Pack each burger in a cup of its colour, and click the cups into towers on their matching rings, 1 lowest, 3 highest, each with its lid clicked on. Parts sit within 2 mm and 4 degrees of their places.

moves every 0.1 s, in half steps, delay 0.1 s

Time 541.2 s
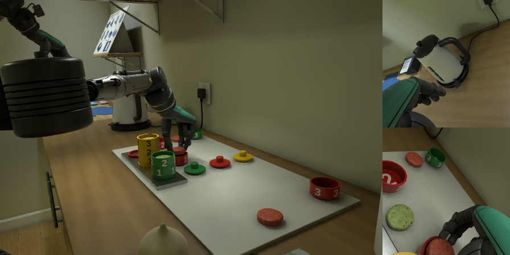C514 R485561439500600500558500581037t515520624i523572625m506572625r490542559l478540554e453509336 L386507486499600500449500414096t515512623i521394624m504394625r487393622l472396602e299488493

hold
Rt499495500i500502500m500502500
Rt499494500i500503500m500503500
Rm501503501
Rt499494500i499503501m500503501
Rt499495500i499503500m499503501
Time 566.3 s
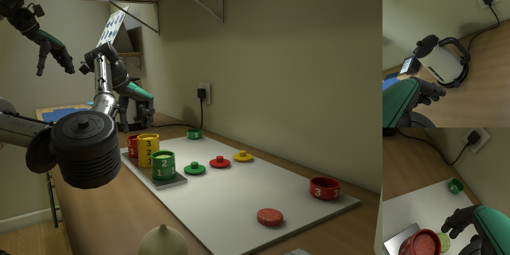C514 R458546449500600500558500581061t515509624i524585625m506584625r490540566l478539560e457532351 L386507486499600500449500414096t515512623i521394624m504394625r487393622l472396602e299488493

R569530533
R558542529
R545550520500500498500
R526550511
R511540505
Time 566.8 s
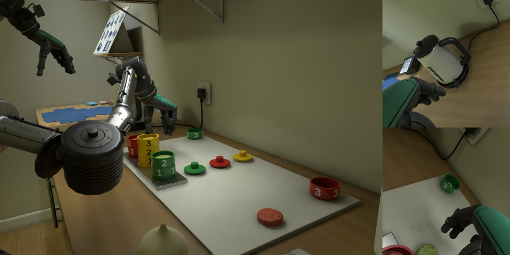C514 R473556456500600500558500581061t515509624i524585625m506585625r490540566l478539560e457537356 L387507487499600500449500414096t515512623i521394624m504394625r487393622l472396602e299488493

R502522502
R500508500
hold
hold
R500516500t500505500i500495500m500495500
R500534498
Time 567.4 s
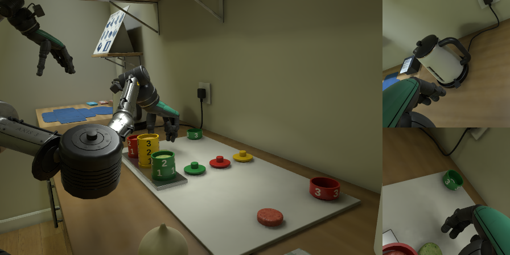C514 R473560456500600500558500581061t515509624i524585625m506585625r490540566l478539560e456538355 L386507486499600500449500414096t515512623i521394624m504394625r487393622l472396602e299488493

R500542498t500505500i500495500m500495500
R500536498t500504500i500495500m501495500
R500522500t500504500i500495500m501495500
Ri500495500m500495500
Rt500504500i500495500m500495500
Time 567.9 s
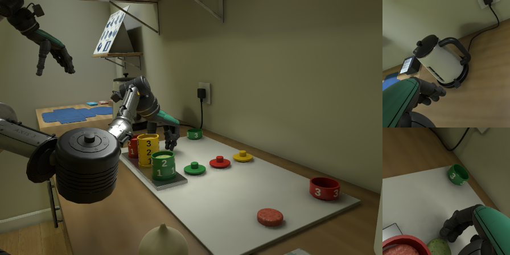C514 R473566456500600500558500581047t515514624i524577625m507576625r490540566l478539560e456539353 L386507486500600500449500414096t515512623i521394624m504394625r487393622l472396602e299488493

Rt500504500i500495500m500495500
Rt500505500i500495500m500495500
Ri500495500m500495500
Rt500506500i500495500m500495500
R502512502i500495500m500495500
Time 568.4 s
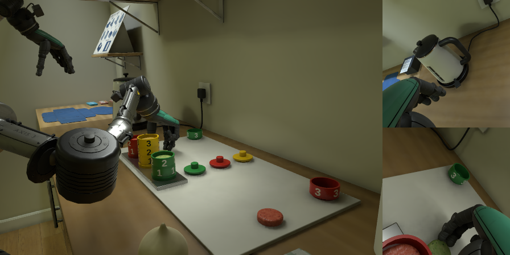C514 R473566456500600500558501581039t515515624i524569625m506569625r490540566l478539560e456539354 L386507486500600500449500414096t515512623i521394624m504394625r487393622l472396602e299488493

R502496504i499495500m500495500
R507476511t501503500i499499500m500499500
R518460532502504500500t501507499i499498499m500498499r500500499l501500499
R527456553502506500500t501507499i500496499m500497499r500500497l501500497
R534468574500506498500
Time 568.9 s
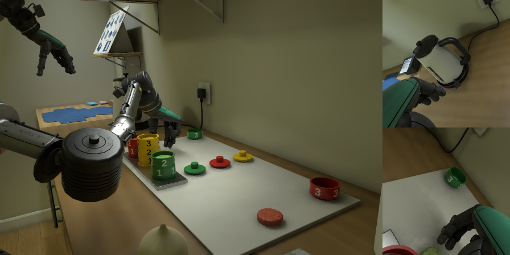C514 R475563458500600500559501581030t515519624i523564625m506564625r490540566l479539559e456540358 L387507486499600500449500414096t515512623i521394624m504394625r487393622l472396602e299488493

R541482585500506498500t499503501i500497501m500496501r500500501l500500501
R544492591500506498500t499502501i500497501m500496501
R546496591502508498500t499503500i500496500m500496500
R546498589502508498500t500506500i500494500m500494500r500500501
R546498589502506498500i500494500m500495500
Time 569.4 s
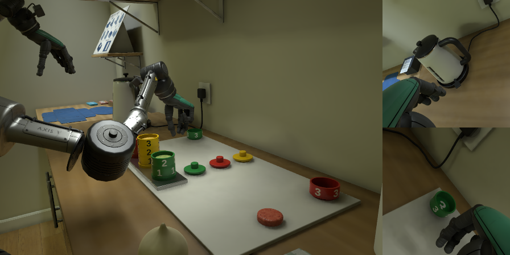C514 R486558479499600499564501577018t515526624i523558626m506558625r490540565l479539559e455542384 L387507487499600500449500414096t515512623i521394624m504394625r487393622l472396602e299488493

R543498583502506498500t500505500i500494500m500495500
R540500575502506498500t500505500m500496499
R532500560502506498500t500505500m500497500
R524498543t500505500
R513498523t500505500
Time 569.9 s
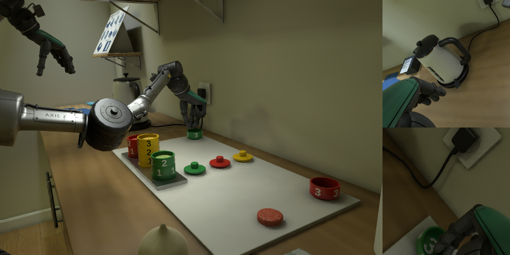C514 R496559499499600499568501574002t515534624i524551626m506551625r490540566l479539559e448534406 L387507487499600500449500414096t515512623i521394624m504394625r487393622l472396602e299488493

R507500507t500505500
R502500500t500505500
Rt500505500
R500496500t500500499
R500482500t500492500i501507501m500508501
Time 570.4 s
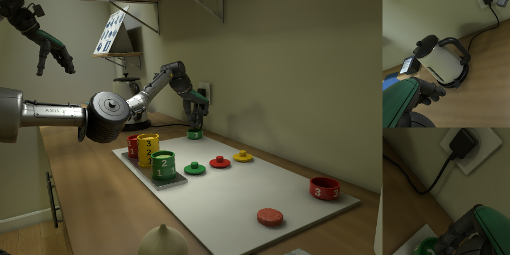C514 R498558502500600500568500573000t515540625i524551626m507550626r490540566l479539559e447531410 L387507486499600500449500414096t515512623i521394624m504394625r487393622l472396602e299488493

R500462500t500479501i503521502m501522501
R500444500t500472501i501528501m500532500
R500438498t500477500i500525499
R498444498t500487499i498515498m499514499
R498460500500502500500
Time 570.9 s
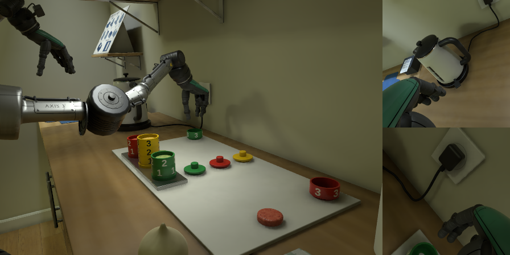C514 R498549502500600500568500573050t515514625i525578627m507580626r490540566l479539559e447527412 L386507486499600500449500414096t515512623i521394624m504394625r487393622l472396602e299488493

R500480500m500501499
hold
hold
R500498500
R498498498500498500500e505496493
R492498485500492500500
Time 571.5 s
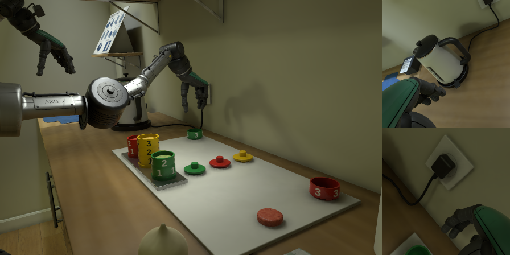C514 R498544502500600500569500573061t515509625i524585626m506584625r490540566l479539559e446524413 L387507486499600500449500414096t515512623i521394624m504394625r487393622l472396602e299488493

R484500470500486500500
R476502453500478500500
R470500443500470502500
R467500436498464502500
R463500430498462502500
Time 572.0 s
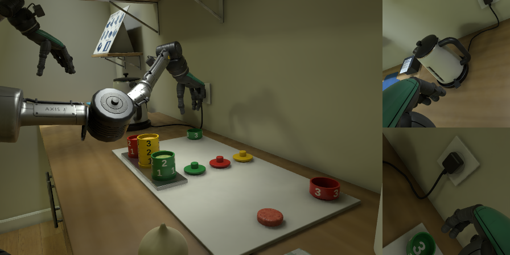C514 R494543494501600500557499582061t515509625i524585626m506584625r490540566l479539559e452530402 L387507487499600500449500414096t515512623i521394624m504394625r487393622l472396602e299488493

R460500428498460502500
R462500428498460502500
R462504428498460502500
R462508428500460502500
R463514430500460502500
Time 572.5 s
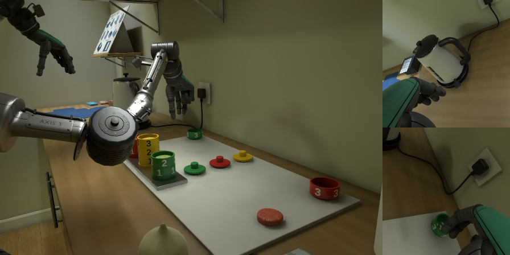C514 R484543476501600500527500596061t515509625i524585626m507584625r490540566l479539559e457537384 L386507486499600500449500414096t515512623i521394624m504394625r487393622l472396602e299488493

R465520432498460502500
R467528436498460502500
R470538441498460502500
R476548453498462502500
R481554466498466502500e495506458
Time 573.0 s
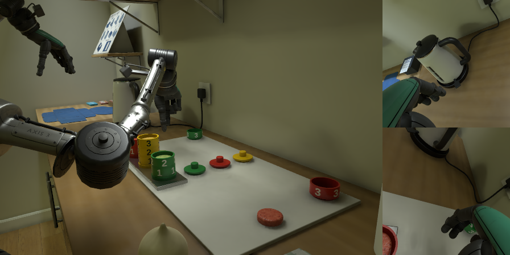C514 R475549460501600500492500600061t515509625i524585626m507585625r490540566l479539559e457540366 L386507486499600500449500414096t515512623i521394624m504394625r487393622l472396602e299488493

R489548481500474502500
R497538490500480502500
R499520496
R500508500
hold
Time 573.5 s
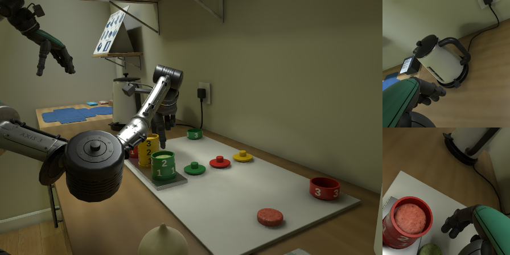C514 R472560455500600500471500596061t515509625i524585626m507585625r490540566l479539559e456542360 L387507486499600500449500414096t515512623i521394624m504394625r487393622l472396602e299488493

hold
R500516498t500503500i500498500m500497500
R500534498t500505500i500496500m500495500
R500542498i500496500m500495500
R500536500500498500500t500504500i500495500m500495500
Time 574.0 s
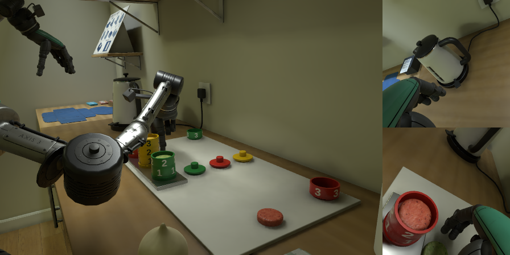C514 R472564455500600500471500596055t515512625i524582626m506581625r490540566l479539559e455543359 L386507486499600500449500414096t515512623i521394624m504394625r487393622l472396602e299488493

R500522500t500504500i500495500m500495500
Rt500504500i500495500m500495500
Rt500504500i500494500m500495500
Rt500504500i500494500m500495500
Rt499500500i500494500m500501500
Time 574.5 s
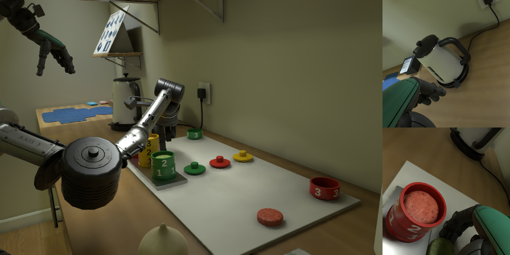C514 R472568455500600500471500596042t515517625i524574626m506574625r490540566l479539559e454545358 L386507486499600500449500414096t515512623i521394624m504394625r487393622l472396602e299488493

Rt500502500i500499500m500499500
Rt500507499i499498499m500498499r500500498l500500499
R500496500500502500500t501508499r500500497l500500497
R500480502500504500500i500497499m500497499r500500497
R505462509500508500500r500500497l500500498
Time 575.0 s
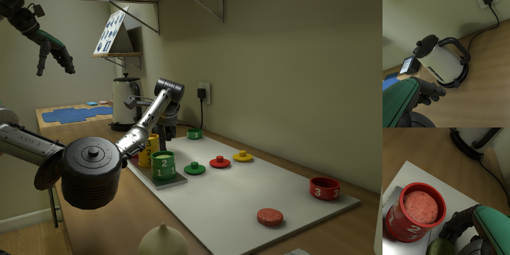C514 R472568455500600500471500596040t515518624i523573625m506573625r490540564l479539557e454544358 L387507486499600500449500414096t515512623i521394624m504394625r487393622l472396602e299488493

R516452532500518500500i500496500m500497500l500501498
R527456555500526500500r500501498
R538470576500530498500
R546484587500532498500r500501498l501500499
R548494593500534498500
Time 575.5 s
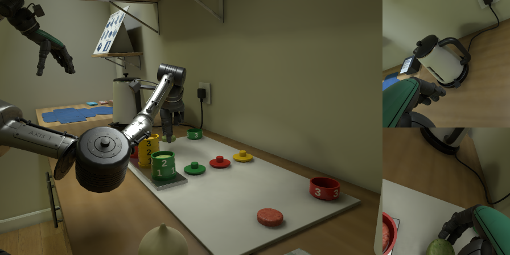C514 R479559467500600500490500599038t515519624i524572626m507572625r490541561l478540555e456543370 L386507486499600500449500414096t515512623i521394624m504394625r487393622l472396602e299488493

R548496593502536498500l500500499
R548498593502536498500t501507499i499496499m500496499
R548498593502534498500
R546500587502532498500
R540500577502530498500
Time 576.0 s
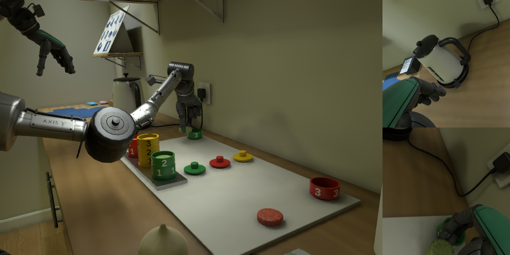C514 R492558490499600499520501598037t516519624i523571625m507571625r490541559l478540554e453538394 L387507486499600500449500414096t515512623i521394624m504394625r487393622l472396602e299488493

R532500562501524496500
R524498545501518496500
R515500524502510498500
hold
hold
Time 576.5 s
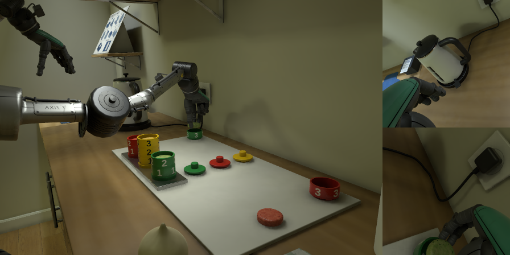C514 R498558502499600500535500594036t516520624i523571625m507571625r490541559l478540554e447528410 L386507487499600500449500414096t515512623i521394624m504394625r487393622l472396602e299488493

hold
R498512502
R499520506
R499518506
hold
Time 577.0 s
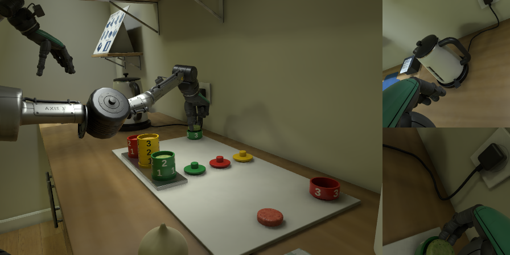C514 R498561503500600500535500594036t516520624i523571625m507571625r490541559l478540554e447529411 L386507486499600500449500414096t515512623i521394624m504394625r487393622l472396602e299488493

hold
hold
Rt498494500i500502500m500502500
Ri499503501
Rm501503501
Rt499494500i499503501m500503501
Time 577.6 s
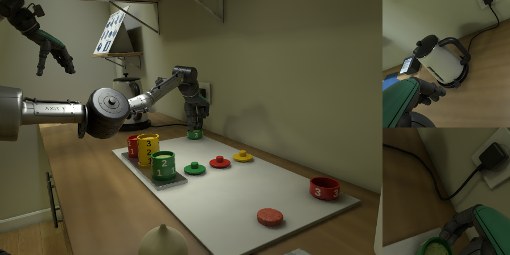C514 R498561503500600500535500594042t514515624i523573626m507572625r490541559l478540554e446529411 L386507487499600500449500414096t515512623i521394624m504394625r487393622l472396602e299488493

Rt499494499i499503500m499503500
Rt499495500i499503500m499502500
Ri499503500m499502500
Ri499503500m499503500
Rt500499500i499503500
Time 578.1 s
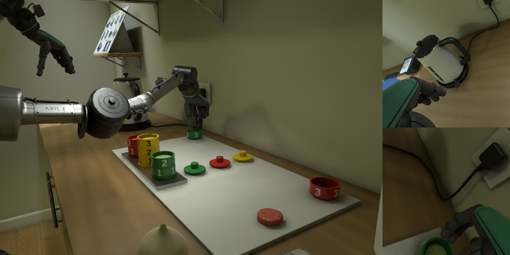C514 R498561503500600500535500594053t513509624i521577626m506576626r490541559l478540554e446529411 L386507486499600500449500414096t515512623i521394624m504394625r487393622l472396602e299488493

Rt500498500i500503500m499503500
Ri500503500m499503500
Ri500503500m499503500
R500500498t502501500i503505499m502506499r500497504l501497504
R499502496t502501500m502505500
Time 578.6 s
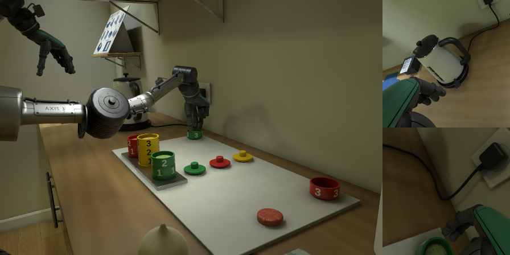C514 R498561503500600500535500594060t513507624i521582626m504581626r490541559l478540554e446529411 L386507486499600500449500414096t515512623i521394624m504394625r487393622l472396602e299488493

R499506492
R499516494r500500502l500500501
R502524498m500501500l500501501
R502516500r500501501
R500506500r500501501l500501501
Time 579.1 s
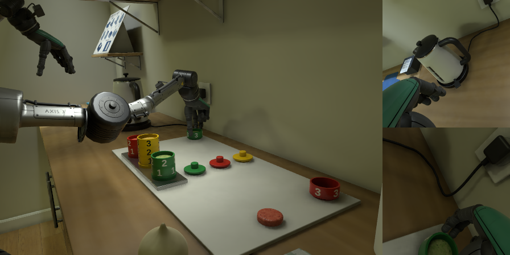C514 R498565502500600500535500594063t515508624i524585625m506586626r490539564l479538558e447532410 L387507486499600500449500414096t515512623i521394624m504394625r487393622l472396602e299488493

hold
Rr500501501l500501501
Rt500504500i500497500m500497500
Rt500506500i500495500m500495500
Ri500495500m500495500
Rt500505500i500495500m500495500
Rt500499500i500499500m500495500
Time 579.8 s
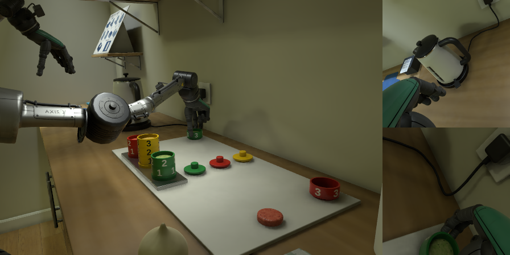C514 R498565502500600500535500594054t515512624i524581625m506581626r490540566l479539560e447532410 L387507487499600500449500414096t515512623i521394624m504394625r487393622l472396602e299488493

Rt501516498i499493499m500493498r500500499l500500499
Rt503533493i499485498m500486496r500500497l501500497
Rt504546485i498478496m499479493
R498496500t504544486r500500497l501501497
R498478498t504545485i498476495m499476493r500500497
R499454496500502500500i498475495l500500498
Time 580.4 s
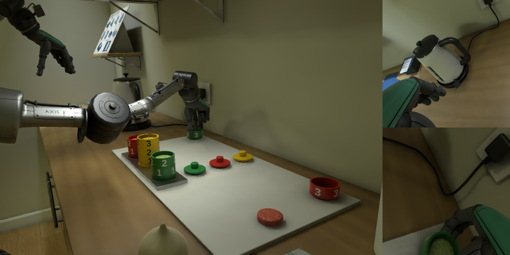C514 R498565502500600500535500594050t515515624i524580625m506580625r491540563l479540556e447532410 L387507486499600500449500414096t515512623i521394624m504394625r487393622l472396602e299488493

R498430486500504500500t504545484r499500497l500500498
R494418472500506500500
R489420447500506500500i498477495r500501497l500501498
R484430423500508500500e537512431
R482450406500508500500e539520412
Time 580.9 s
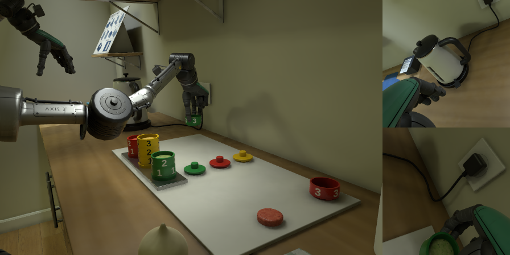C514 R497549497500600500538500592050t515515624i524579625m505579625r490540559l479540553e450529405 L386507487499600500449500414096t515512623i521394624m504394625r487393622l472396602e299488493

R479464398498508502500r499501499l500501498
R478476394498508502500
R478486392498508502500
R478494390500508502500t503545484r500501499
R478496390500508502500
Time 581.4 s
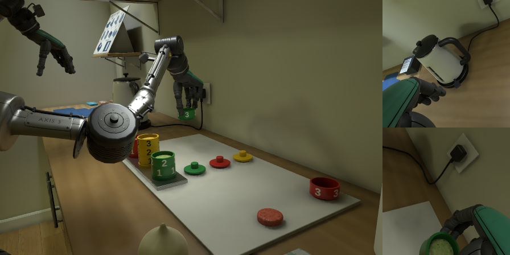C514 R491540471501600500545499589050t515515624i524579625m505579625r490542557l478542551e458535381 L387507486499600500449499414096t515512623i521394624m504394625r487393622l472396602e299488493

R480498390498508502500
R480500394498508502500
R483500417
R489500443498504502500e491454416
R493500459
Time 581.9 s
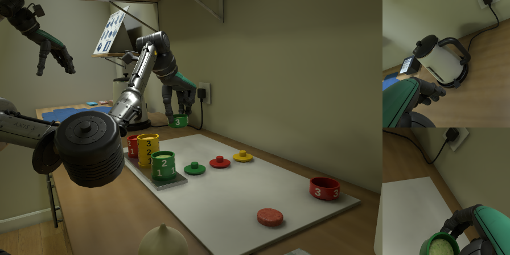C514 R486539445501600501551499586050t514515624i524579625m505579625r490542556l478542551e457532352 L387507486499600500449500414096t515512623i521394624m504394625r487393622l472396602e299488493

R493500461e489452443
R489498465e487496461
R486498455500502500500
R483496428500506500500
R481502404500508502500
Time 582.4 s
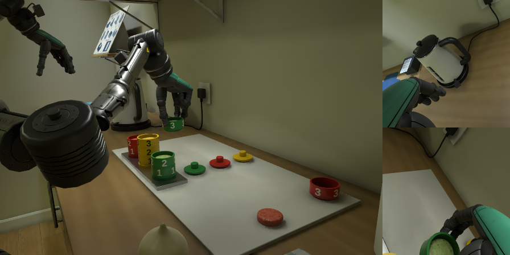C514 R483539435500600500552499585049t514515624i524579625m505579625r490542556l478542551e454528340 L386507486500600500449500414096t515512623i521394624m504394625r487393622l472396602e299488493

R481502400498508502500
R485504413498508500500
R488512437
R491518463498502500500
R496512484
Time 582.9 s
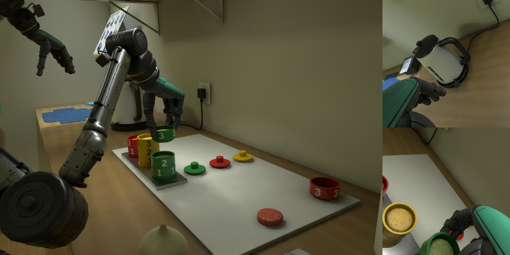C514 R479541413500600501558499582049t514515624i524579625m505579625r490542556l478542551e444552338 L386507486499600500449500414096t515512623i521394624m504394625r487393622l472396602e299488493

hold
R500498500498500500500
hold
R500506500
R500520500
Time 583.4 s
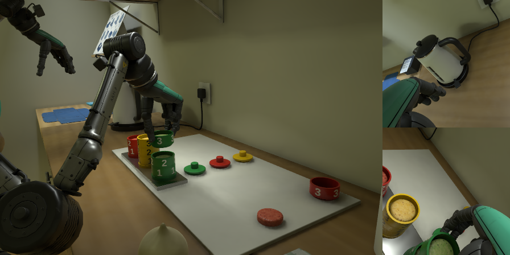C514 R478542411500600500558500581049t514515624i524579625m505579625r490542556l478542551e442553337 L387507486499600500449500414096t515512623i521394624m504394625r487393622l472396602e299488493

R500532498500500502500
R500532498
R500528498
R500526500
R500528500t505545484i497476494m500477492r500501500
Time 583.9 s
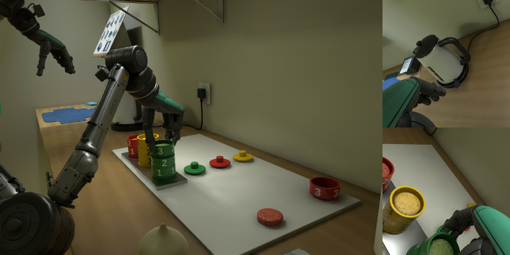C514 R478549411499600500558501581049t514515624i524579625m505579625r490542556l478542551e438558337 L387507486499600500449500414096t515512623i521394624m504394625r487393622l472396602e299488493

R500532500
R500536500
hold
R502528500
R500514500
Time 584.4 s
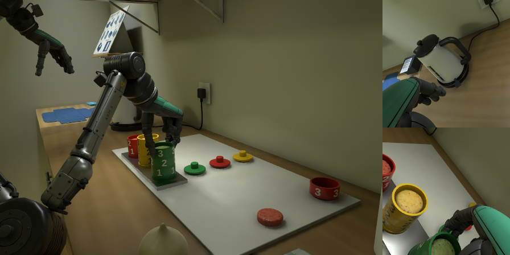C514 R478551411501600501558499581049t513515624i523578625m505579624r490543556l478542551e437559336 L386507486500600500449500414096t515512623i521394624m504394625r487393622l472396602e299488493

R500504500
R502498500
R500494498
R500494498
hold
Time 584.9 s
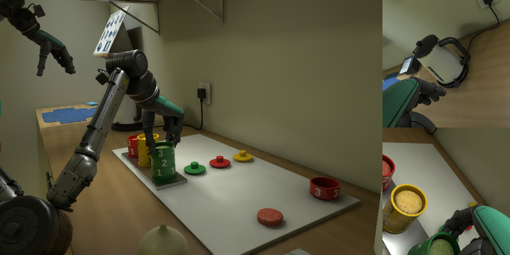C514 R478550411499600500558501581050t514514624i523578625m506579625r490543556l478542551e438558337 L387507487499600500449500414096t515512623i521394624m504394625r487393622l472396602e299488493

hold
Rt504540488i499480496m500481495
R500498500t501518497i500492499m500492498
Rt500499500i499500500m499500500
R498494500t500499500i499501500m500501500
R498476500t500499500i499502500m500501500
R500458500t500499500i500502500m500502500
R506454503t500496500i500504500m500504500
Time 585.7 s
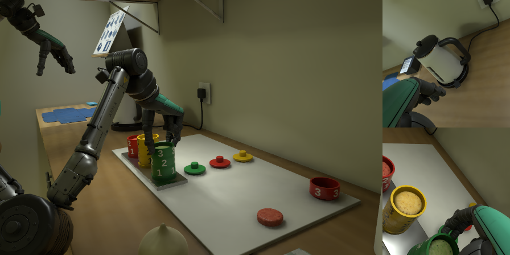C514 R478548411499600500558501581055t514511624i523581625m505581625r490543556l478542551e439557337 L387507486499600500449500414096t515512623i521394624m504394625r487393622l472396602e299488493

R511466507500500498500t500495500i500505500m500505500r500500503l500499501
R509482505t500498500i501502500m501502500r500498506l501498505
Rt501500500i501499500m501499500r500499504l500498504
R500498500t501502500r500498505l500500504
Ri500499500l500499504
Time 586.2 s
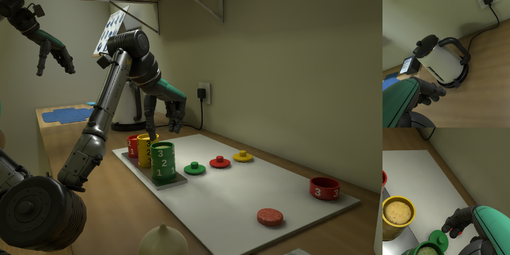C514 R480541412500600500558500581062t514508624i524584625m506585625r490542561l478540555e443552338 L387507486499600500449500414096t515512623i521394624m504394625r487393622l472396602e299488493

Rr500498503l501499504
R500500500r500500502e499482478
Rr500500502e499464460
R500500498e498456454
Re497458460
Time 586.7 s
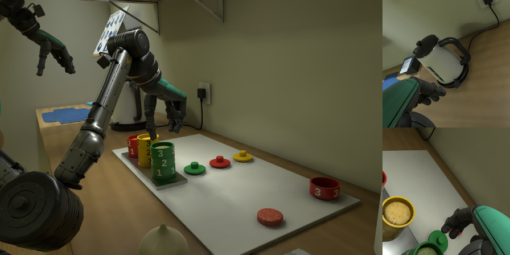C514 R480541412500600500558500581060t515509624i524584625m506584625r490540565l479539559e443548334 L387507487499600500449500414096t515512623i521394624m504394625r487393622l472396602e299488493

Re495460462
Re496460468
R500500500e496462472
Re495464474
Re495464478
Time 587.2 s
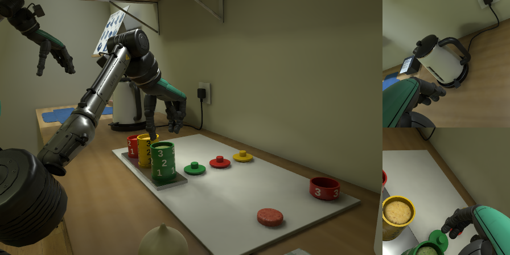C514 R480541412500600500558500581059t515509624i524584625m506584625r490540566l479539559e442538325 L386507486499600500449500414096t515512623i521394624m504394625r487393622l472396602e299488493

Re493464477
Re493466479
Re493466481
Re494468483
R502500500e494468485
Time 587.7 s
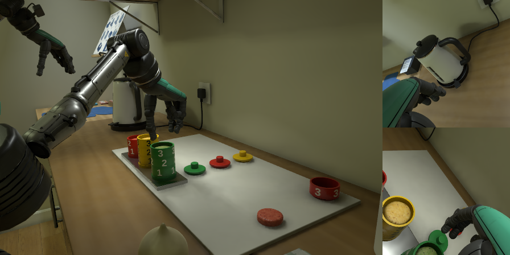C514 R480541412500600500558500582059t515509624i524584625m506584625r490540566l479539559e441529320 L386507486499600500449500414096t515512623i521394624m504394625r487393622l472396602e299488493

Re494472487
R500500498e494478489
Re498488496
hold
hold
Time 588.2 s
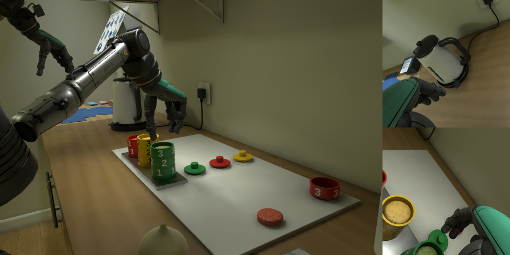C514 R480541412500600500558500582059t515509624i524584625m506584625r490540566l479539559e440522318 L386507486499600500449500414096t515512623i521394624m504394625r487393622l472396602e299488493

hold
R511494507t500504500i500496500m500497500
R526490515t500509500i500491500m500491500e519500524
R544498527t500502500i500499500m500499500e528504533 Le500500500
R555514533t500509499i500496500m500496499r500500499l500500499e529506539
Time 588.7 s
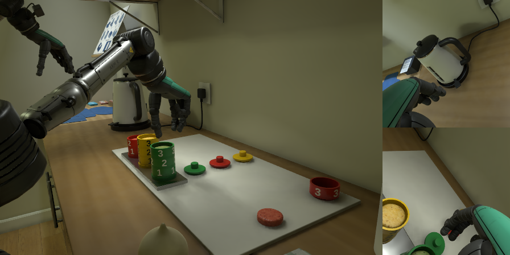C514 R484540414500600500558500582048t515515624i524578625m506578625r490540566l479539559e442522320 L386507486499600500449500414096t515512623i521394624m504394625r487393622l472396602e299488493

R559534535t500503500i500496500m500496500r499500500l500500501e527498537
R554554531t500504500m500496500r500500501l500500501e520498530
R539566523t500503500i500496500m500496500r500500501e511510519
R524566515t500505500m500498500r500500499l500500499
R511558507t501512498i499494499m500494499r500500497l501500498
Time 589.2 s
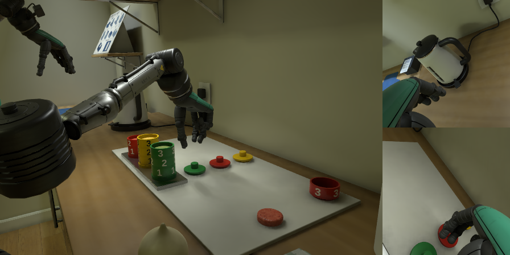C514 R496552422500600499558501582038t515520624i524573625m506574625r490540566l479539560e448523327 L387507487499600500449500414096t515512623i521394624m504394625r487393622l472396602e299488493

R502544502t500499500i499500500m500500501r500501500l501500500
R500524500t499497501i500501501m500500501r500500501l500500501
Ri501502501
hold
hold
